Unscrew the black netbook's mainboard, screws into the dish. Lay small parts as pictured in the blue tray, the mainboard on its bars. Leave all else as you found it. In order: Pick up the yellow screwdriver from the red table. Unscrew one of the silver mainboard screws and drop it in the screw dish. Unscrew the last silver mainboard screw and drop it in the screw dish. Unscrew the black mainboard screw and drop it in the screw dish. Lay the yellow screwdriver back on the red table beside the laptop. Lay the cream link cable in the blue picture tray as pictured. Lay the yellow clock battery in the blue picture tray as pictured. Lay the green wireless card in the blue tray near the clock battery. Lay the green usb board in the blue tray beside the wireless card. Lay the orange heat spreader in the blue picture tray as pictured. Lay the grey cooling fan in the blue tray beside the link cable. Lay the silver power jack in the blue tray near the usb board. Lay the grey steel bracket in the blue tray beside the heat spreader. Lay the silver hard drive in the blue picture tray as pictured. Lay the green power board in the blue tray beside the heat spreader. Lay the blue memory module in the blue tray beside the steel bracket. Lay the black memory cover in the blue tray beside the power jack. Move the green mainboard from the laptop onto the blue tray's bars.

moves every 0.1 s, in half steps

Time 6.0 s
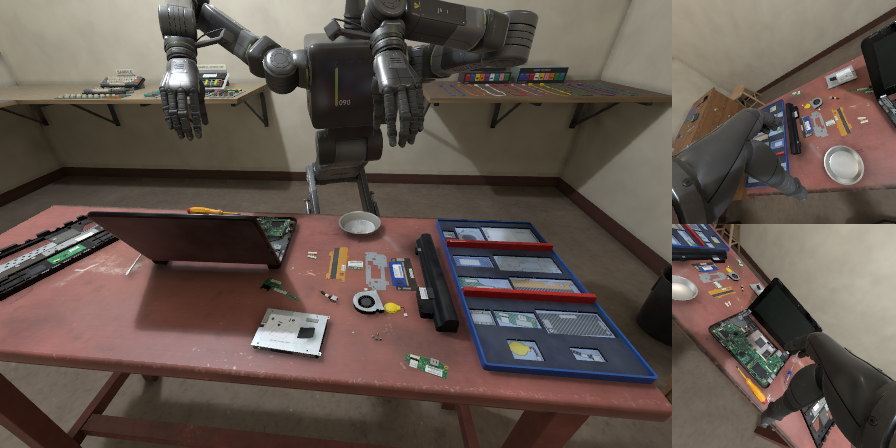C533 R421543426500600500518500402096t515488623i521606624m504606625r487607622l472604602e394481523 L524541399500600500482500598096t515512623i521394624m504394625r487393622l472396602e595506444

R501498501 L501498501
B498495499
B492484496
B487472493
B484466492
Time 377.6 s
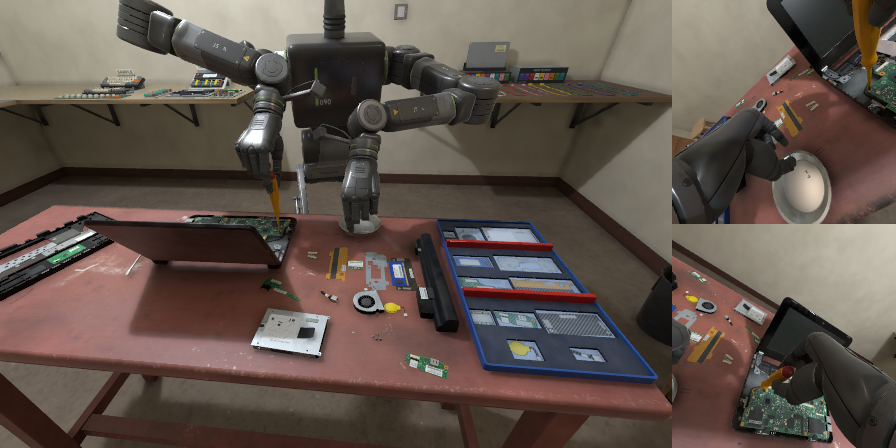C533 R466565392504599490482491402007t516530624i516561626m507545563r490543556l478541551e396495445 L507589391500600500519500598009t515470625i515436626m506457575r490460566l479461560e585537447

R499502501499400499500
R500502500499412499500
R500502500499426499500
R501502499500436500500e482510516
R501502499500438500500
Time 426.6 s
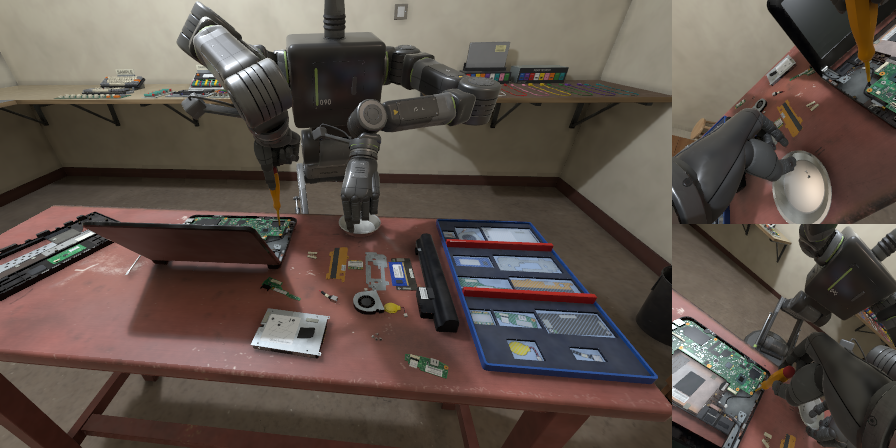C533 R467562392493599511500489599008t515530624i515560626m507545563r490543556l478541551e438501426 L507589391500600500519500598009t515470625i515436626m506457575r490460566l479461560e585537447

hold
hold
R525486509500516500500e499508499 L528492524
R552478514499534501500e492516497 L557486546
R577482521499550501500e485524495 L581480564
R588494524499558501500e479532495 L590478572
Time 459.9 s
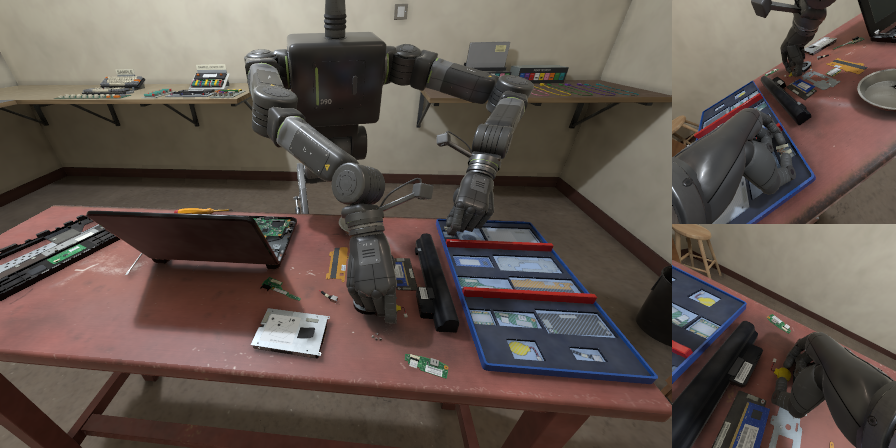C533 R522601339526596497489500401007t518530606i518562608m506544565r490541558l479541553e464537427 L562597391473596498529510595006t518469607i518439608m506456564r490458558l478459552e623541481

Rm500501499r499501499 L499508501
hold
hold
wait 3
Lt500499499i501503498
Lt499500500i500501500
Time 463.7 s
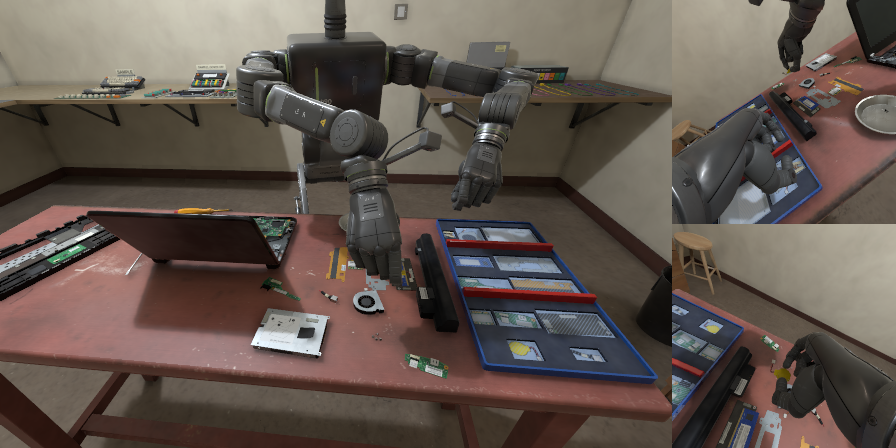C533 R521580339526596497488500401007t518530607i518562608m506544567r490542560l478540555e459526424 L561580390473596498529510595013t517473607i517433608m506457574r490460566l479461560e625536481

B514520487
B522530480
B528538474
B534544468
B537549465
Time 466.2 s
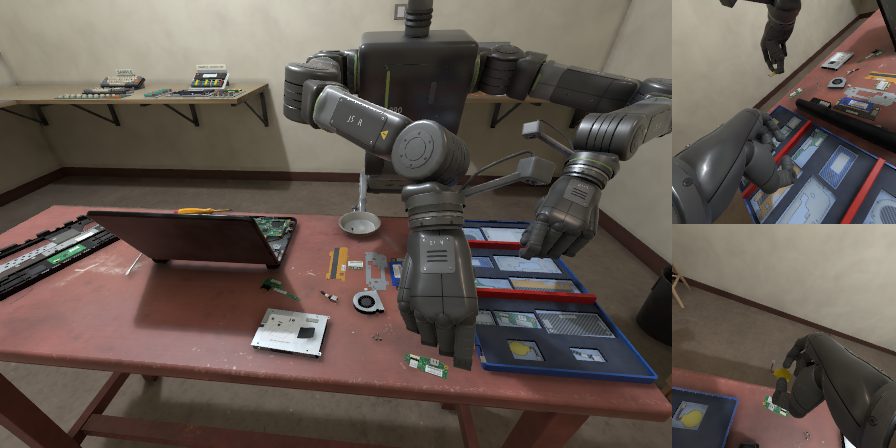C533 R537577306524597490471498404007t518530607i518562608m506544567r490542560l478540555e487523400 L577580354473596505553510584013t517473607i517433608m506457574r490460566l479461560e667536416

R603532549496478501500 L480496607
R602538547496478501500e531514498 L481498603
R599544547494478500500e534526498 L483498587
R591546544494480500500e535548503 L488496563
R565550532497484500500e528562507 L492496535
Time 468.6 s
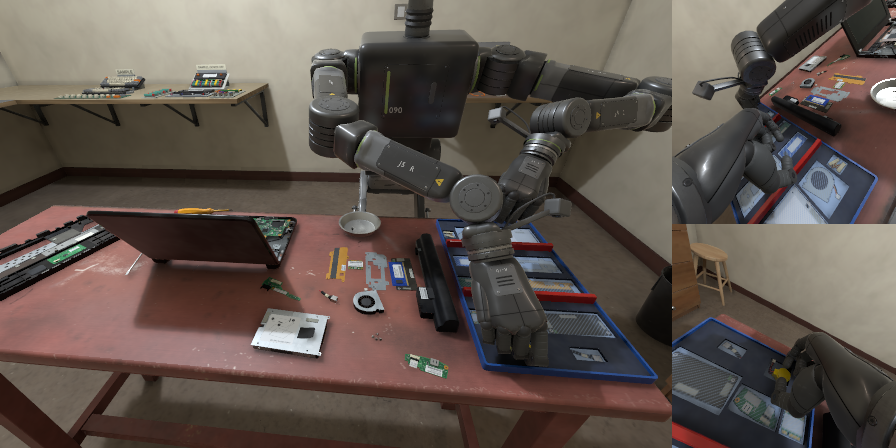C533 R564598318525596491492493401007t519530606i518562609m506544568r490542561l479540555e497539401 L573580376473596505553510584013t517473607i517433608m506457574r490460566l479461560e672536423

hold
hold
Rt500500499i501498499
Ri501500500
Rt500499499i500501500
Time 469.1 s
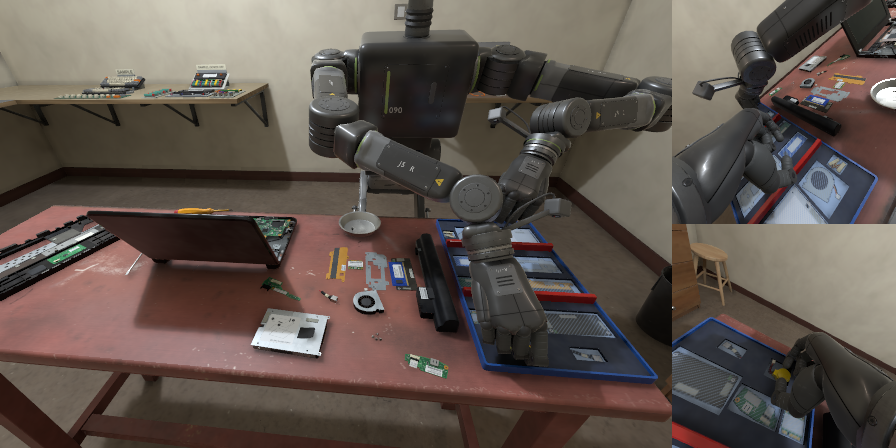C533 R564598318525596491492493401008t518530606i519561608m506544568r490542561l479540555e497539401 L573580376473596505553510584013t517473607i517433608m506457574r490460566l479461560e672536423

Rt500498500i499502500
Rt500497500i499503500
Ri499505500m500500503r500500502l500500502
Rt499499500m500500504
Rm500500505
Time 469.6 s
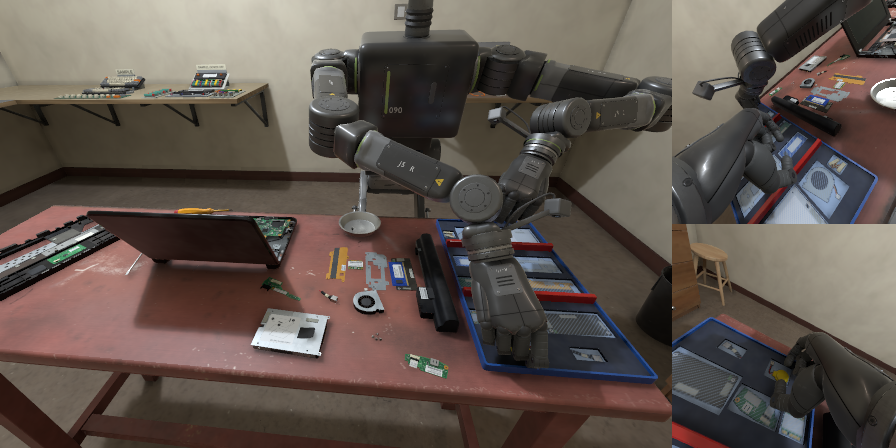C533 R564598318525596491492493401013t518527606i517567608m506544571r490542562l478540556e497539401 L573580376473596505553510584013t517473607i517433608m506457574r490460566l479461560e673536423

Rr500500502l500500502
Rm500500502r500500502
Ri500500499m500500501l500500502
Rm500500501r500499501
Rr500499501
Rl501499501
Rr500499501
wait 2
R494476505 Lt499505500i499495499
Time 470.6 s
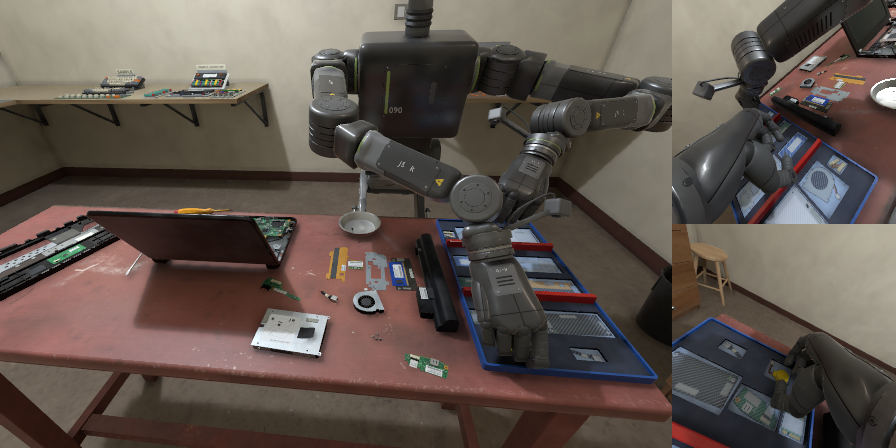C533 R564597318525596491492493401013t517527606i517567607m506543574r490540566l479539560e497539401 L573580376473596505553510584013t517473607i517433608m506457574r490460566l479461560e672536423

R483456514 Lt499507500i499494499
R451450532 Lt499506500
R420462555
R402474568e371478520
R396484573e375480530
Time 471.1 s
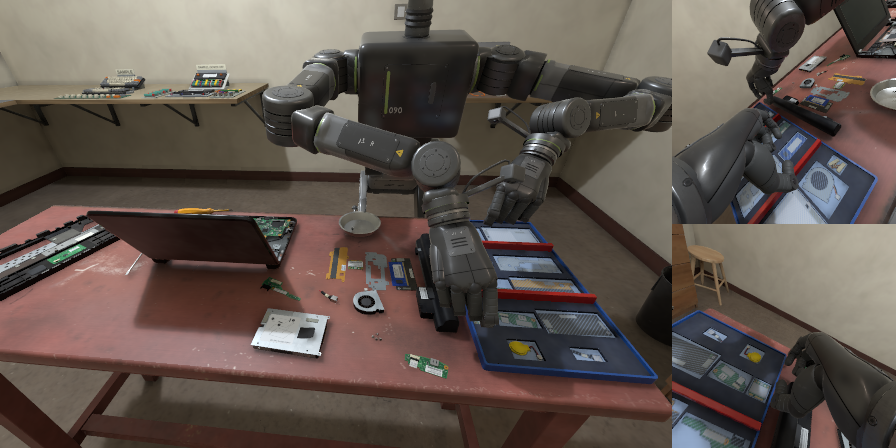C533 R548588329525596490492492401013t517527606i517567607m506543574r490540566l479539560e476534403 L573580376473596505553510584022t516479607i517427607m506457574r490460566l479461560e672536423

R394488574e380486541
R396490576e385490550 L497494500
R397490574e392490557 L480478499501496499500
R394490574e396490567 L458466496501490499500
R394488574e403490575 L424480492501484499500
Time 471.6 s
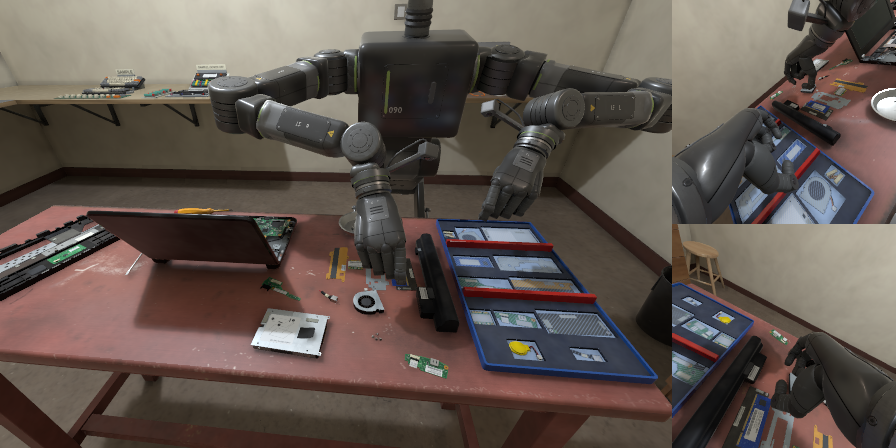C533 R522585347525596490492492401013t517527606i517567607m506543574r490540566l479539560e447530416 L567576375473596505549509587022t516479607i517427607m506457574r490460566l479461560e670536419

R393488576e405488583 L397506490503480497500e405522411
R396492573e414488589 L386526489506478497500e384532408
R396490573e419486598 L383530486504476499500e377536421
R397488574e427486607 L387532488504476499500e372538436
R397486574e434486617 L386532489504476499500e367534449
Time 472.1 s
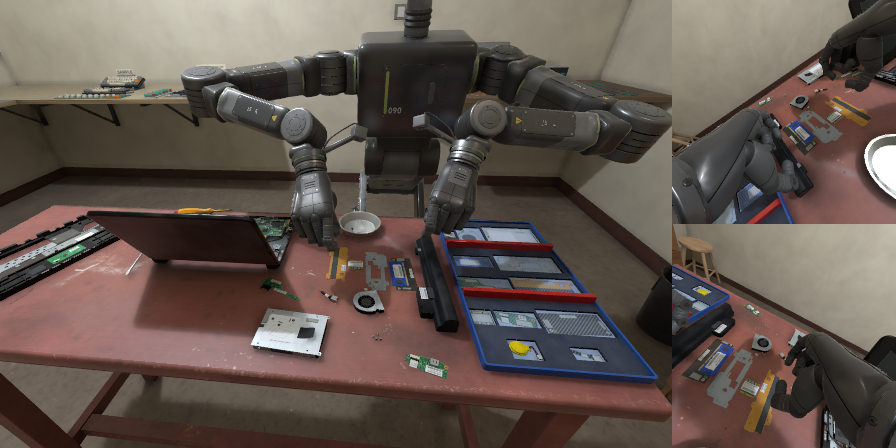C533 R495583366525596490492492401013t517527606i517567607m506543574r490540566l479539560e425527441 L538583371474597504531504595022t516479607i517427607m506457574r490460566l479461560e641544398

R399488573e445488620 L387532488504476499500e367530463
R399488573e455488627 L387534488504476499500e365528473
R401488570 L393538488503478500500e372526486
R406488569 L401542488503480500500e383524498
R417490561 L430546492503484500500
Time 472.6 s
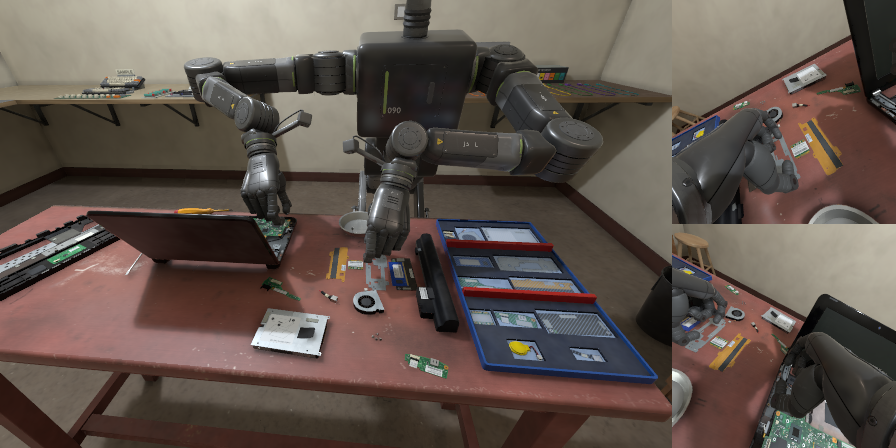C533 R470581384525596490492492401013t517527606i517567607m506543574r490540566l479539560e414524473 L511593368475597503512500599022t516479607i517427607m506457574r490460566l479461560e609550392

R436490549 L463546496500490500500
R467494526 L490532498
R490496510
L503500500501500501500
hold
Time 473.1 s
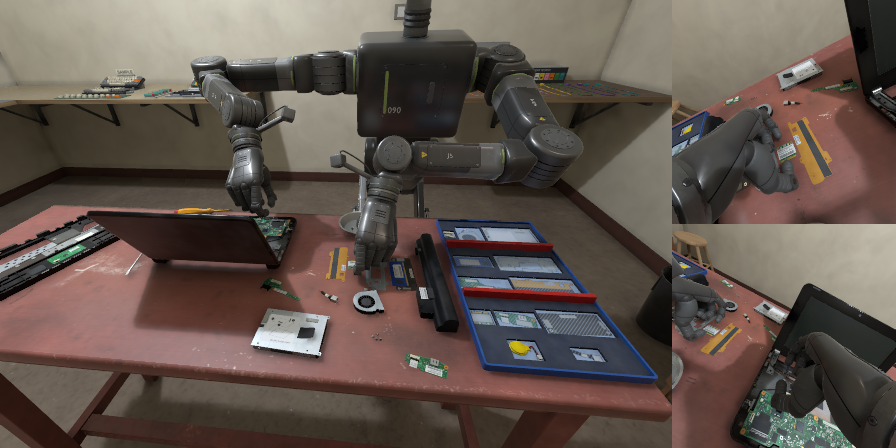C533 R463580388525596491492493401013t517527606i517567607m506543574r490540566l479539560e414524485 L508599367474597503509499600022t516479607i517427607m506457574r490460566l479461560e602554394

hold
L501496501
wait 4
R506498500 L506496500
hold
hold
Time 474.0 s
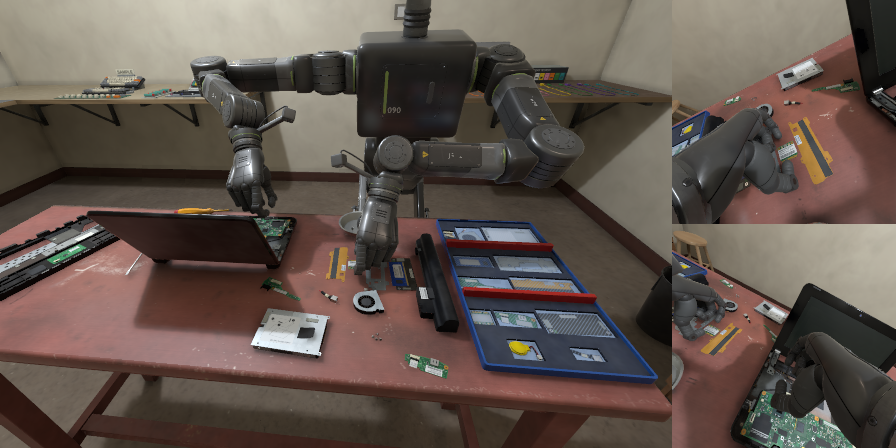C533 R463580388525596491492493401013t517527606i517567607m506543574r490540566l479539560e414524484 L508598367474597503509499600022t516479607i517427607m506457574r490460566l479461560e603554394

hold
L501506504
L501512504499498501500
L501512504
L501506501
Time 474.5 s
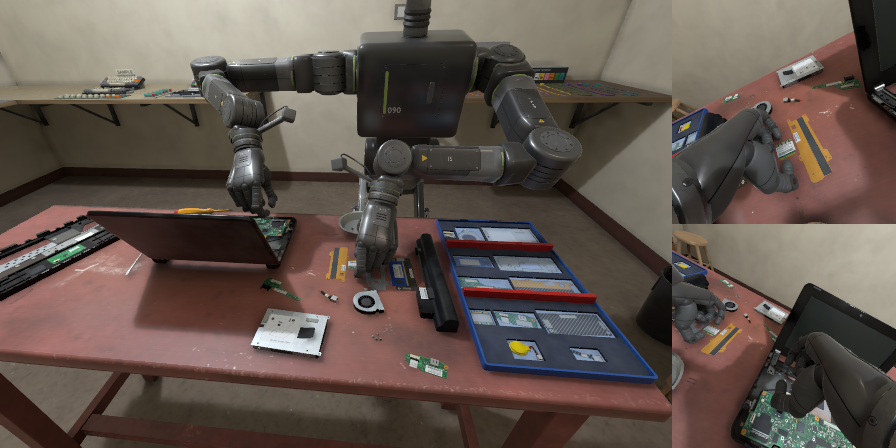C533 R463580388525596491492493401013t517527606i517567607m506543574r490540566l479539560e414524484 L508600368474596502508500600022t516479607i517427607m506457574r490460566l479461560e603555394

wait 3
R503498500 L501502501501500499500
hold
hold
Lt501500500
hold
Li500500501
hold
hold
Lt500495500i500505500
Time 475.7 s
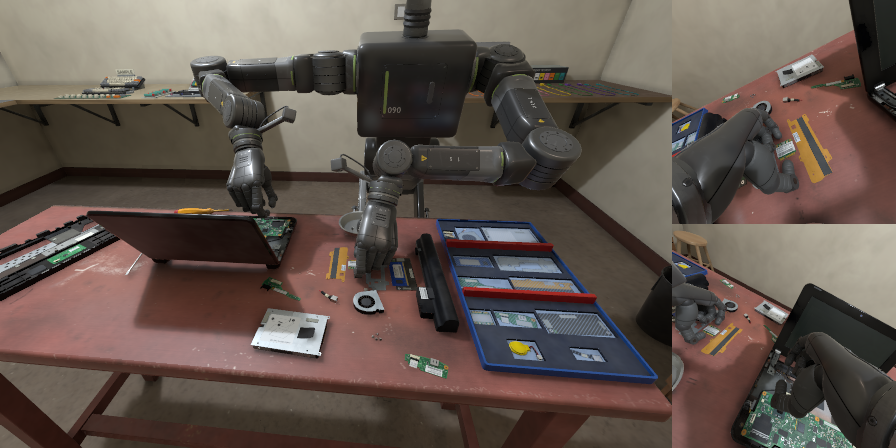C533 R464580388525596491492493401013t517527606i517567607m506543574r490540566l479539560e414524484 L508601368474597503508499600022t517479606i517427607m506457574r490460566l479461560e603555394

hold
hold
L503500500i501504500
Lt500498500i501504500
Lt500498500i500504500
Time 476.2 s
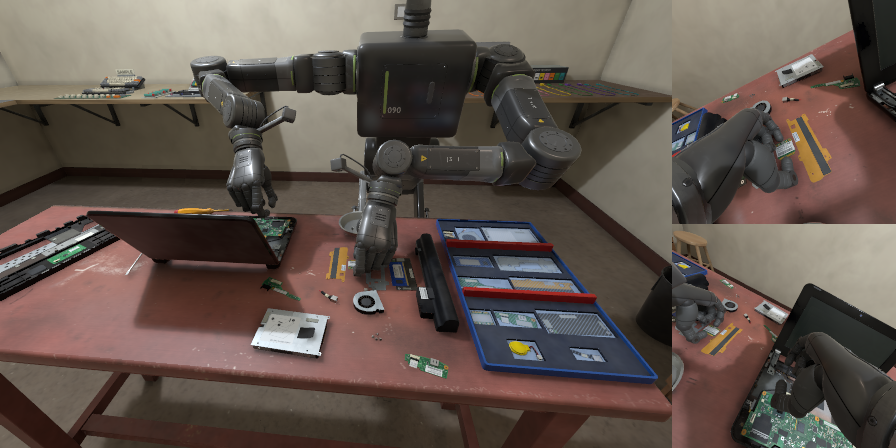C533 R463580388525596491492493401013t517527606i517567607m506543574r490540566l479539560e414524484 L508601368474597503508499600014t517475606i518434607m506457574r490460566l479461560e602555394

Lt500497500i500504500
Lt500496501i500504501
Lt499500500i500501500
L501502501t500497499i501503499m500500498r500499499l500500498
Li501503498m500500497r500500497
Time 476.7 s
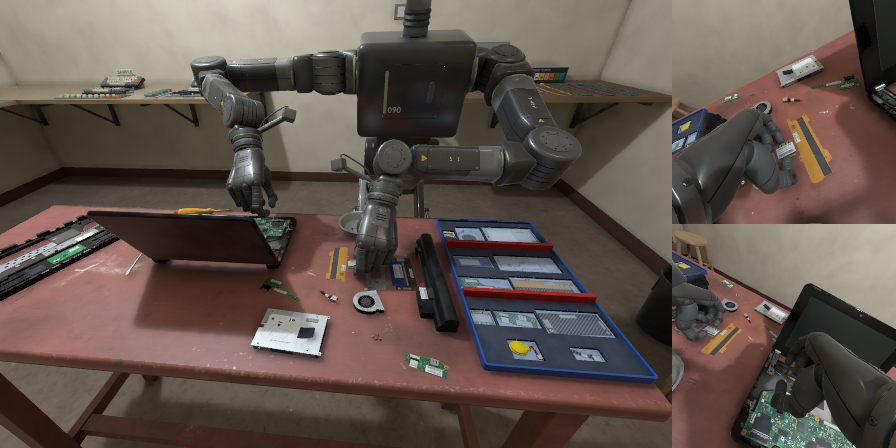C533 R463580388525596491492493401013t517527606i517567607m506543574r490540566l479539560e414524484 L508601368474597503508499600012t517474606i518436608m506457574r490460565l479461559e602555394

Lt500495498i500504498m500500497l500500497
Li500505498m500500497r500500497
Lm500500497r500500497l501499498
Lm500500497l501499498
R504494499t500497500i500503500 L503500500m500500497r500500497l501499498
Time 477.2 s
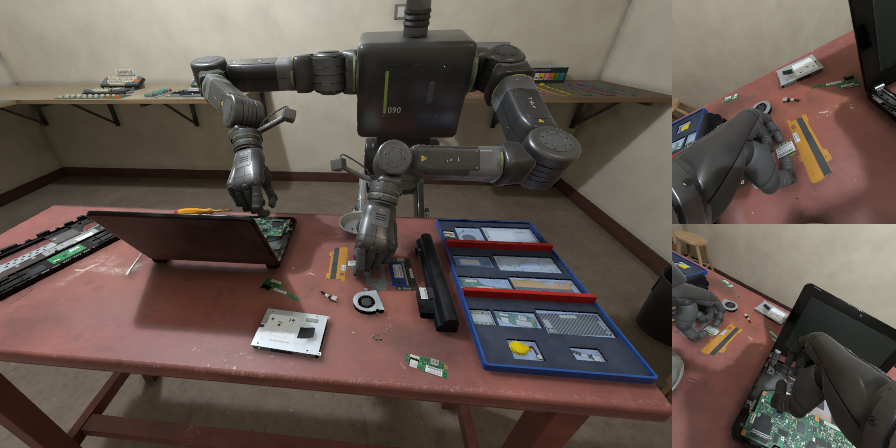C533 R463580388525596491492493401013t517527606i517567607m506543574r490540566l479539560e414524484 L508601368474597503508499600012t518473607i517435608m506457569r490460561l479460556e602555394

R516472485500502500500t499496500 L503494500
R534452466501504501500 L504486502m500500497r500499498l500500498
R559458437503506500500 L507474502t500498499i501505498
R579480415503508500500 L516468502t500499499i501504498m500499499r500498499
R590496402503508500500 L542462507m500499501r500499500
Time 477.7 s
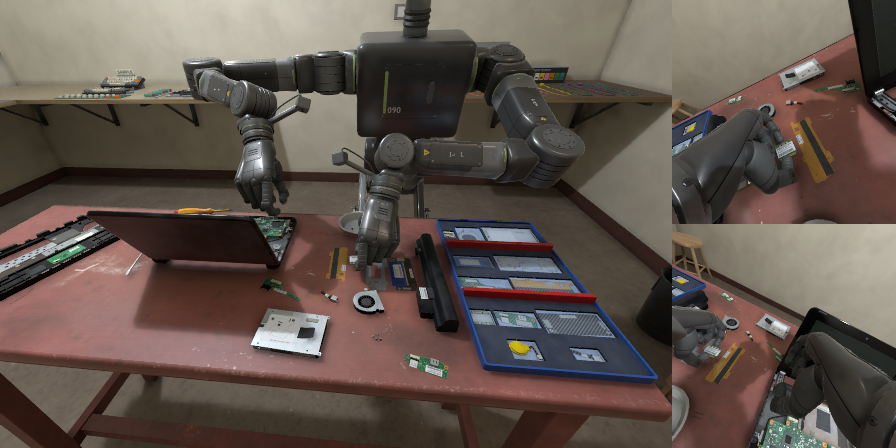C533 R474573376525596492488495401019t516523606i517570607m506543574r490540566l479539560e415523466 L509597368474597503508499600012t518472607i518435608m507456565r490459559l479460553e604554394

R590502402501508501500e546494359 L573460511t499499499r500500501l500500501e567482495
R589504405500508500500e557494367 L599462515m500500502e593480500
R589508405500508500500 L611468516e607482509
R589518405501510499500 L620474517e615486518
R587524405503510500500 L620474517t500498499e617484528
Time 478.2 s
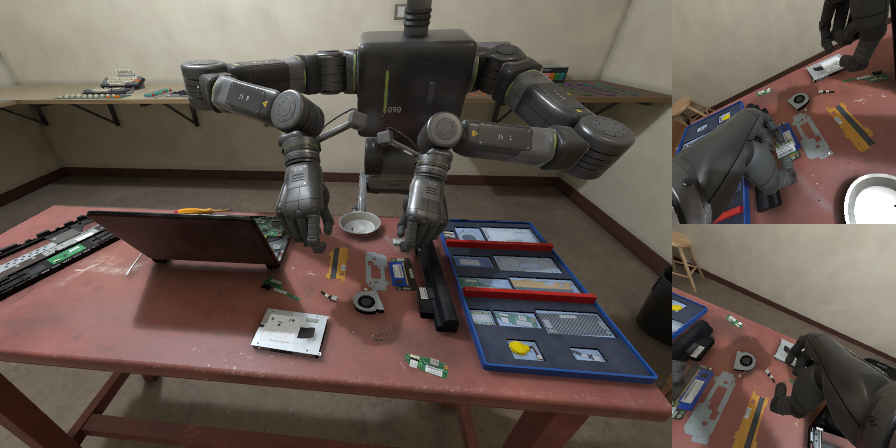C533 R497576351525596492481497402019t516523606i517570607m506543574r490540566l479539560e430523432 L533588371474597503508499600012t517473607i518435608m506456568r490459559l478460554e627550395

R585530407501510501500 L618474515i501505498m500500499e616480536
R585532407500508500500 L620474517t500497498r499499499l500500499e616474548
R584538408500508500500 L618476515m500500498e614470558
R581540408501508499500 L614476516
R579544409501508499500 L596480514t499498498i500504498
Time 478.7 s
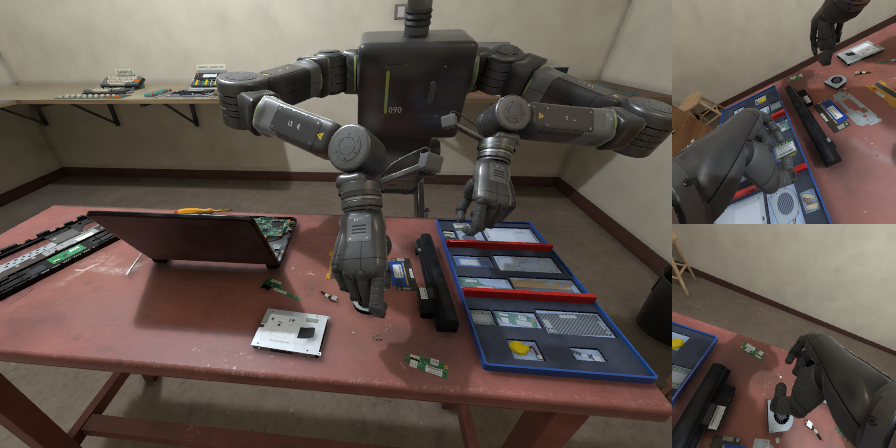C533 R518585327525597493474500404019t516523606i517570607m506543574r490540566l479539560e457528410 L563582374474597503508499600012t518473607i518435608m506456566r490458559l478460553e657543408

R574548415500508500500 L573484511t499499499i500504499m500500501r500500501l501500501
R554554438500508500500 L539490507
R529554464 L514494503m500500502
R506536486 Li501504498
R497514497
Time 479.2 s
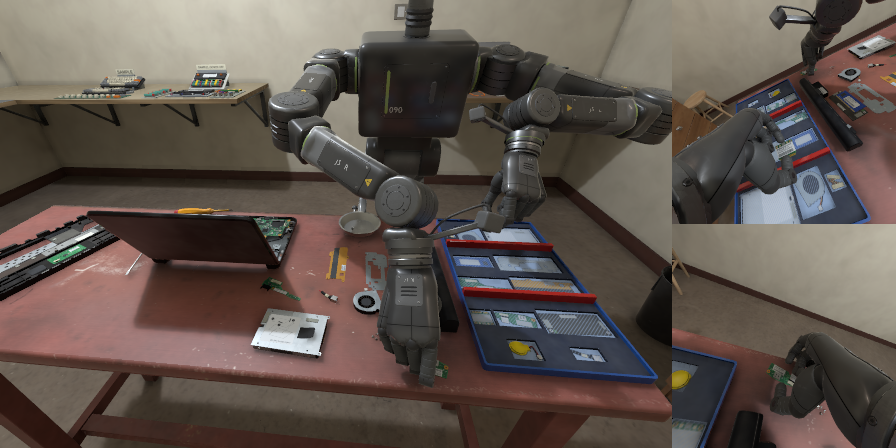C533 R531598313525597493469501405019t516523606i517570607m506543574r490540566l479539560e479537403 L574581376474597503508499600012t517473607i518435608m506456568r490458560l479460554e666540416

R496498501
hold
hold
hold
hold
R494498503 L494500503
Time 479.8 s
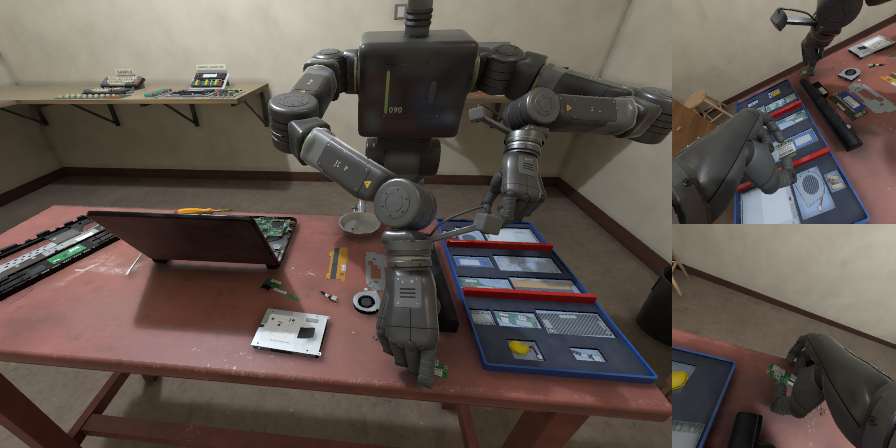C533 R530598313524597493469501405019t516523606i517570607m506543574r490540566l479539560e479537403 L574581376474597503508499600012t517473607i518436608m506456568r490458560l479460554e666540416

hold
hold
hold
R494500503
R491504503
R493508504
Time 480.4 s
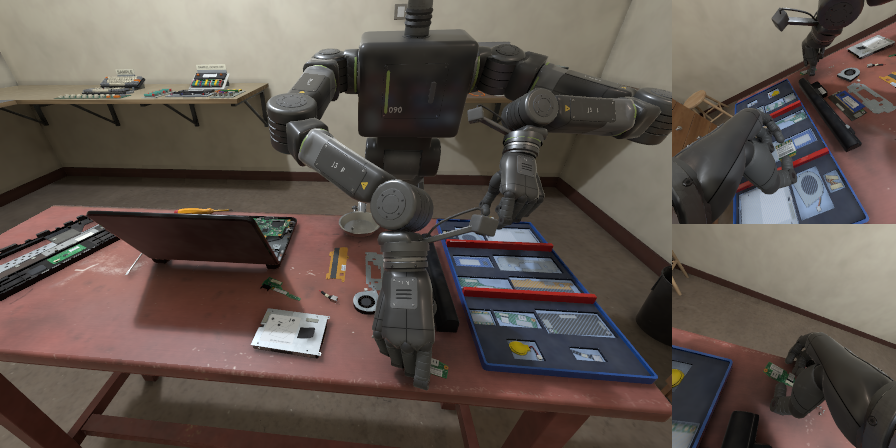C533 R529599313524597493469501405019t516523606i517570607m506543574r490540566l479539560e478537403 L573581376474597503508499600012t517473607i518436608m506456568r490458560l479460554e665541415

R497510503
R499508501e504500499
R499506501
R499502501
hold
hold
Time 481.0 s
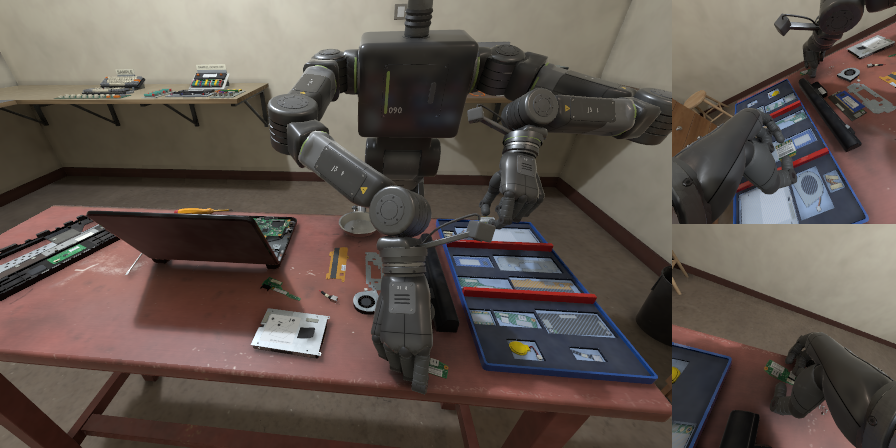C533 R529601313525597493469500405019t517523606i517570607m506543574r490540566l479539560e478538403 L573581376474597503508499600012t517473607i518436608m506456568r490458560l479460554e665541415

Ri499501500
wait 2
Rt501505501i501496501
hold
Ri501495500
Ri500495500
Rt500502500i500495500
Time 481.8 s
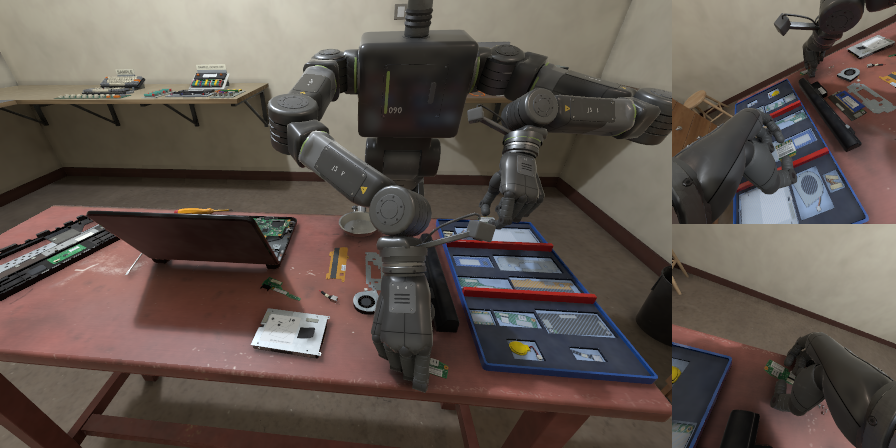C533 R529600313525597493469501405012t517527607i518565608m506543574r490540566l479539560e478538403 L573581376474597503508499600012t517473607i518436608m506456568r490458560l479460554e665541415

Rt500502500i500495500
Rt500503500i501495500
Rt500504500i501495500
Rt500504500i501495500
Rt500500499i500499499
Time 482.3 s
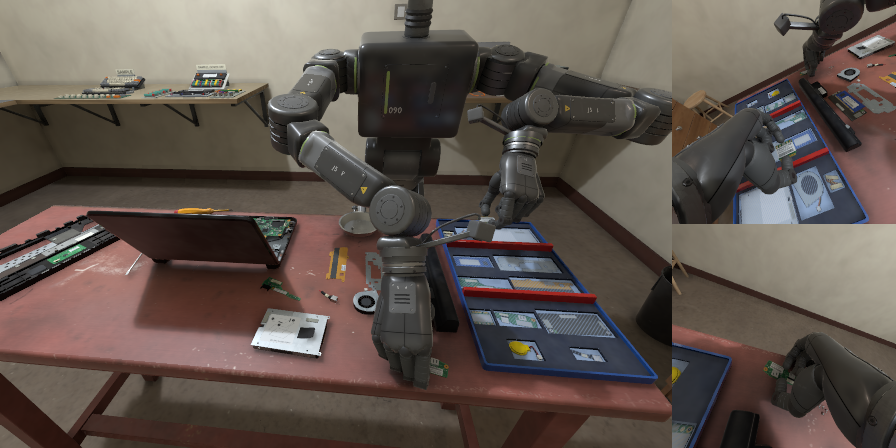C533 R529600313525597492469500405007t518529607i518560609m506543574r490540566l479539560e478538403 L573581376474597503508499600012t517473607i518436608m506456568r490458560l479460554e665541415

Rt500502498i500497498m500500499r500500499l500500499
Rt500503498i500496497m500500497r500500497l501500497
Rt500504498
Rm500500497r500500497
Rt500503498i501495498m500500497r500500497l500500497
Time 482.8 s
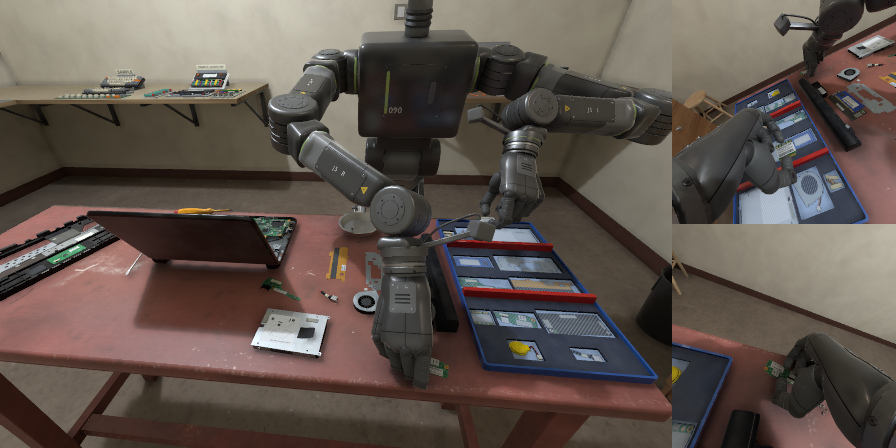C533 R529601313525597492469500405006t518531607i518561608m506544571r490540563l479539557e478538403 L573581376474597503508499600012t517473607i518436608m506456568r490458560l479460554e665541415

hold
Rm500500497r500500497
R499500501m500500497r500501498l500501498
R499492501
R497482503m500500497r500501498
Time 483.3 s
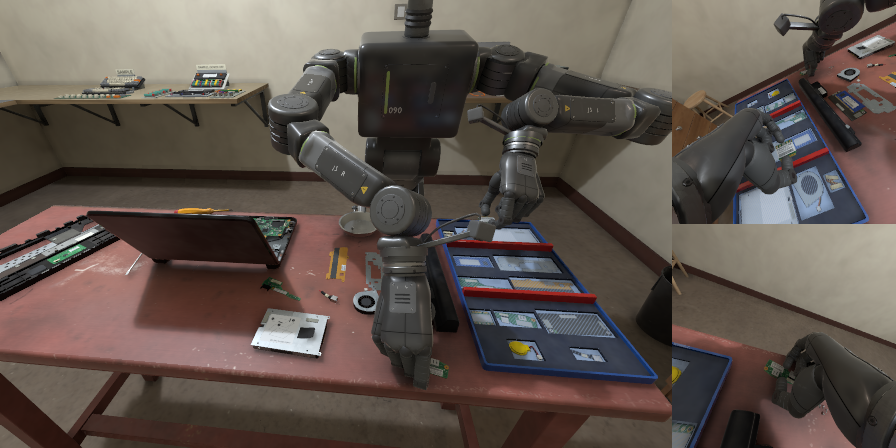C533 R529600313524597493469501405006t518531607i518561608m506544567r490540559l479540553e478538403 L573581376474597503508499600012t517473607i518436608m506456568r490458560l479460554e665541415

R495470510t500501499m500501498r500501499l500501499
R494464522t500500499i501496498m500501500l500501500 L497492500
R484460553m500500502r500501501 L491476481503502500500
R473460585l500500501 L482464454506502500500
R464466611r499500502l500500501e400472539 L470482421510502499500e456488456
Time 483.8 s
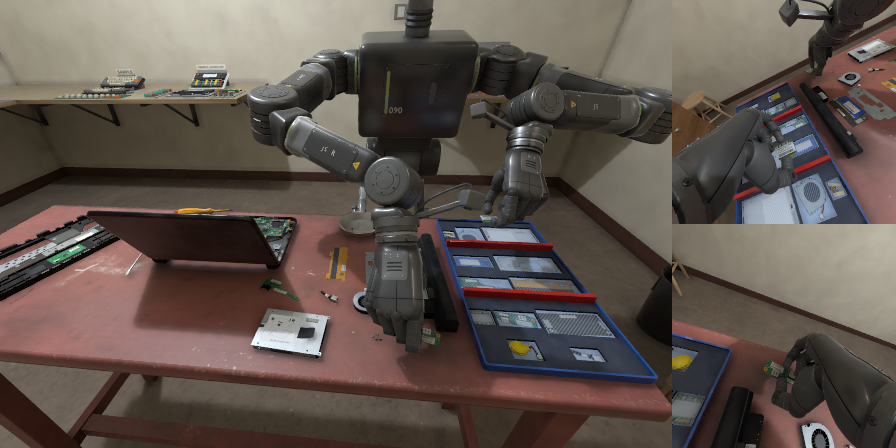C533 R526592323524597492469500405007t518530606i519560608m506544567r490542559l478541553e466533406 L572577371474596505509497600012t517473607i518436608m506456568r490458560l479460554e663539412

R461470622e401474546 L461510397511502498500e439498447
R462476626i500496498m500500501e408480551 L457530384511502498500e427508445
R463478625t499502499e416486554 L456536383511504500500t500498499r500501501l500500501e421512448
R465476626t500503499i501495498m500500499r500501499e425486557 L457540384511504500500
R463476628r500501498l501500499e426488561 L462542393510502499500
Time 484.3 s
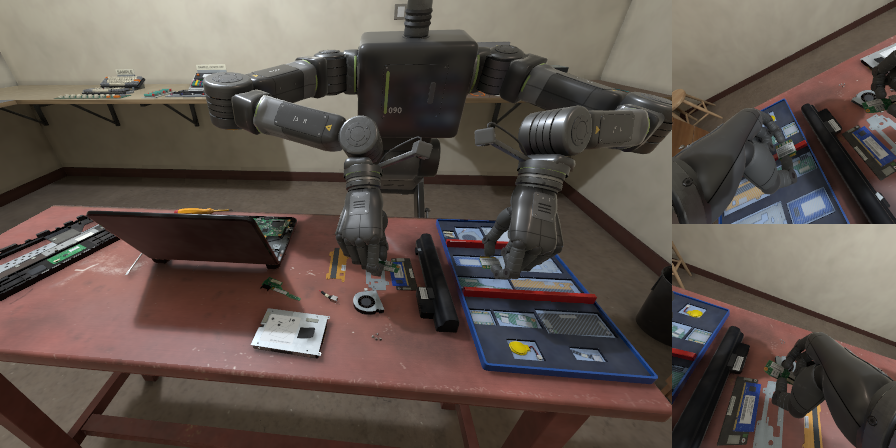C533 R517586353525597492469500405007t518530607i518560608m506544567r490541560l478541554e443528419 L561584343475595517512485598012t517473607i518436608m506456568r490459560l478460555e645540399

R462476626t500503498m500501498e433488563 L471550423506500497500t500497498i500504498m500500499r500500499l500500499
R463478622e443492562 L484554457504500499500i500505498m500500498r500499498
R471478604m500500499r500500499l500500499e453490555 L495536483t500496498l501499498
R479484583e465492544 Lm500500498r500499498
R489492546 Lt500498498i501504498m500500499
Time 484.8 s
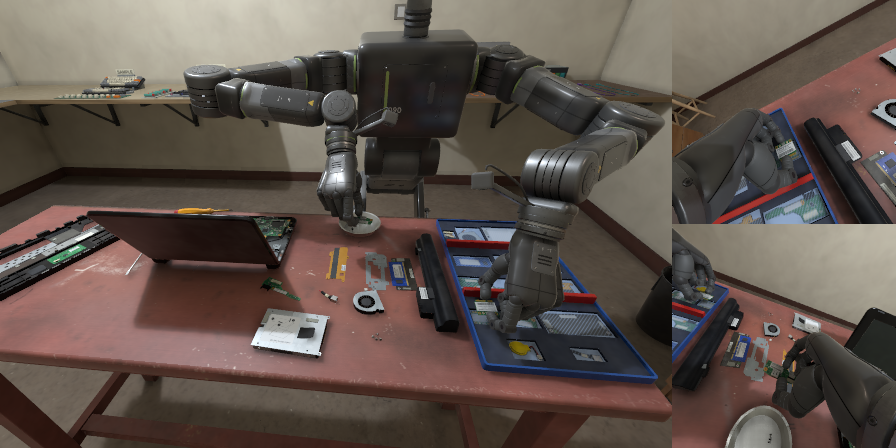C533 R508581381525597492469500405007t518531607i519561609m507544565r490542558l478541553e429526434 L557593332476595522512481597012t518473607i517435608m506456566r490458559l479459553e634543395

R495496518 Lm500500501r500500501l500501500
Rt500501499i500496498 Li501503499l500501501
Rm500500501r500500501l501500501 Lm500500502
Rm500500502
Rr500500502l501500502 L501498501
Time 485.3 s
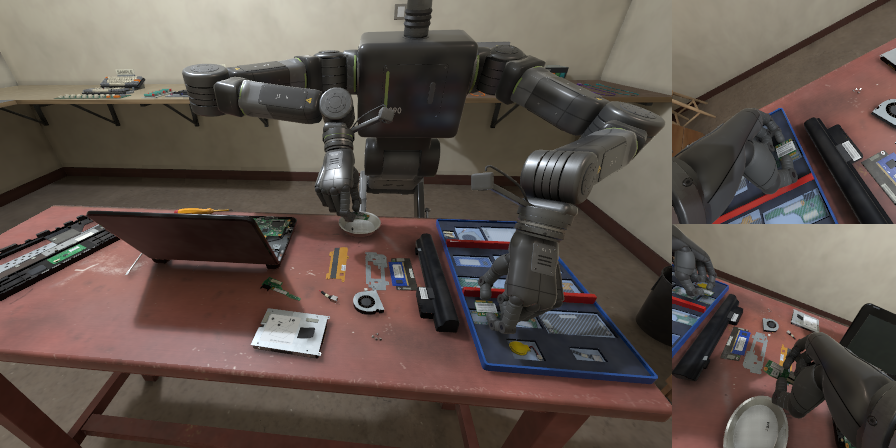C533 R508580383525597492469501405007t518530607i518560609m506544566r490542559l479541553e428525435 L557593332476595521512481597012t518472606i518435609m506456567r490458560l478460554e634543395

Rm500500502
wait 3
R503498503
R504498502 L503496503
R504498502
hold
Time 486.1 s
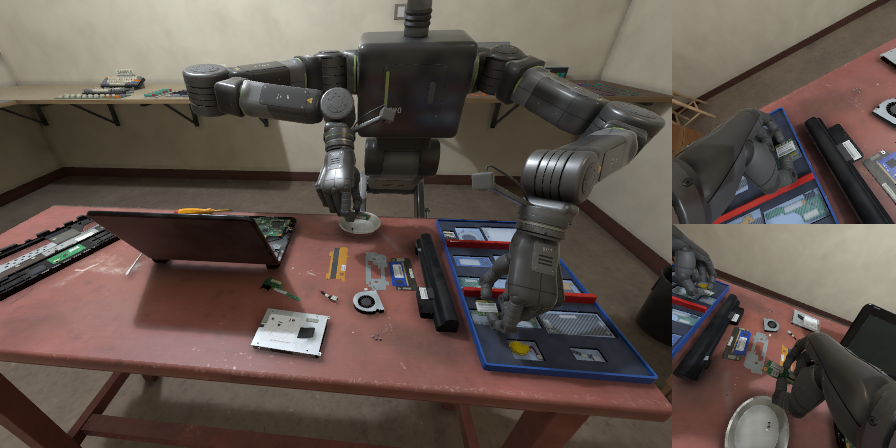C533 R508580383525597492469501405007t518530607i518560609m506544568r490542560l479541554e429525435 L557593332476595521512481597012t518472606i518435609m506456567r490458560l478460554e634543395

hold
L501508501499502499500
L501516501i500504498m500500501r500501501l501500501
L501518501
L501510501
hold
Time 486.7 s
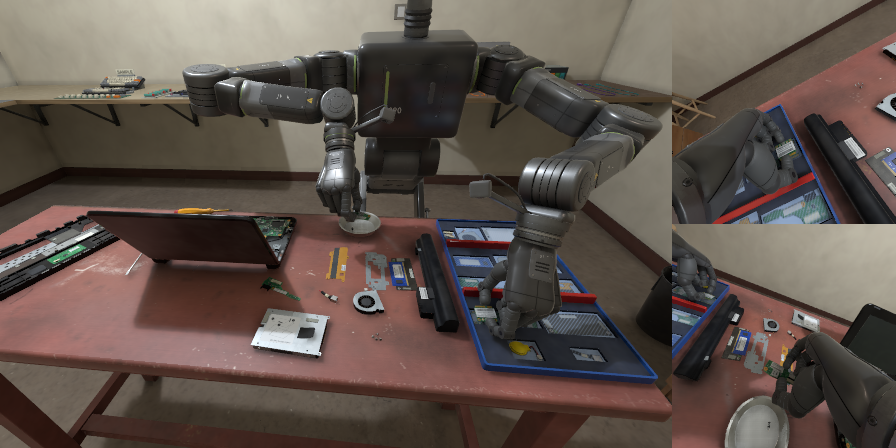C533 R508580383525597493469501405007t518530607i518560609m506544568r490542560l479541554e429525435 L558597332477595521513482597012t518472606i517435608m506456568r490459561l479460555e634545396

hold
L501498501
hold
Lt499499500i501505498
hold
hold
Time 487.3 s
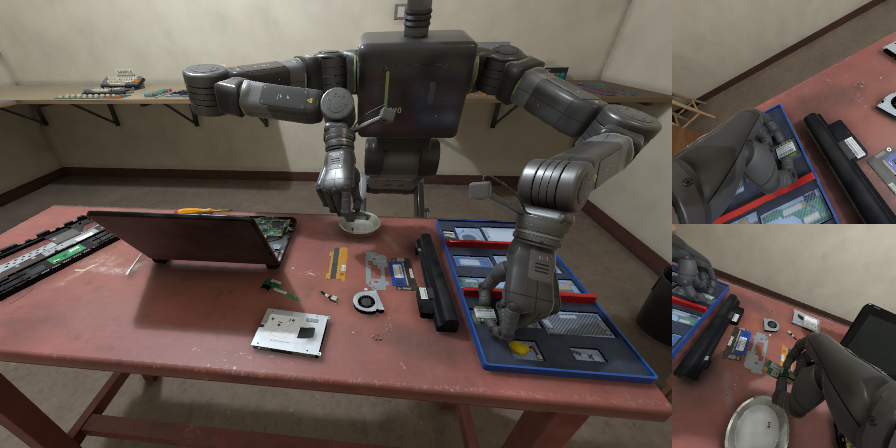C533 R508580383525597493469501405007t518530607i518560609m506544568r490542560l479541554e429525435 L558597332477595521513482597012t518473607i518436608m506456568r490459561l479460555e634545396

hold
L499498501
hold
hold
hold
Lt500499499i500502499
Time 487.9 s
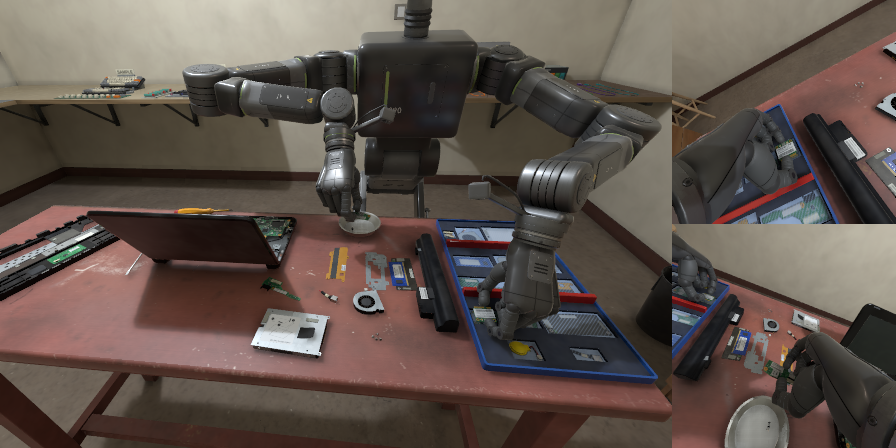C533 R508580383525597493469501405007t518530607i518560609m506544568r490542560l479541554e429525435 L557597332477595521513482597012t518473607i518436608m506456568r490459561l479460555e634545396

Lt500499500i500501500
Lt500501500i500499500
Lt500502500i500498500
Lt500503500i500497500
Lt499503500i499495500m500500502r500500502l500500502
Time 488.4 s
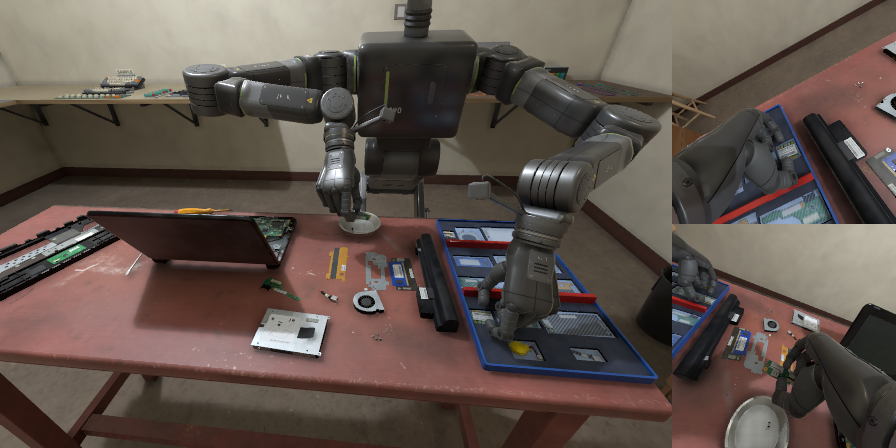C533 R508580383525597493469501405007t518530607i518560609m506544568r490542560l479541554e429525435 L557597332477595521513482597016t518475607i517433608m506456568r490459561l479460555e634545396

Lt499501499m500501504
Lm500501505l500500503
Lr500500502
Li500500499r500500502
Lr500500502l500501501
Lm500500501r500500502
Ll500501501
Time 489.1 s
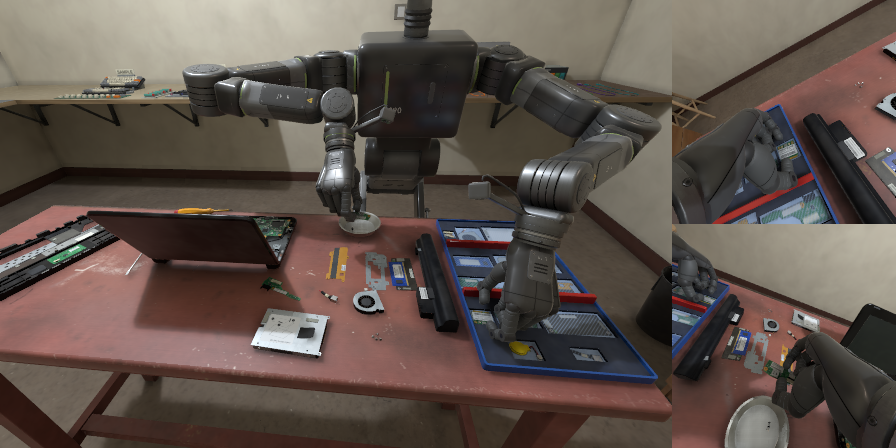C533 R508580383525597493469501405007t518530607i518560609m506544568r490542560l479541554e429525435 L557597332477595521513482597017t517476606i517430607m506457574r490459565l478461559e634545396

Lr500501501
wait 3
R513476485 L503474509
R527456464501498499500 L508454520
R546464432504498499500 L521444554
R561490410506496497500e563492430 L534452589
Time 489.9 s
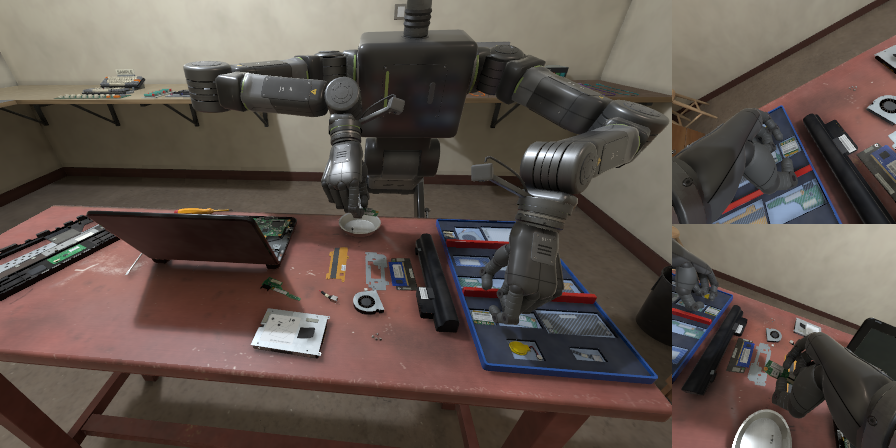C533 R513575376525597494470502405007t518530607i518560609m506544568r490542560l479541554e433523429 L559590337477595521513482598017t517476606i517430607m506457574r490460566l478461559e638543397

R571508398507496499500e576500423 L542460612
R571514398506496497500e582504429 L544468617
R573516399506498497500 L544474620
R575518405504498499500t499502498 L541476617e568484549
R585518412504498499500i501495498m500500499r500500499 L534478600e555482541
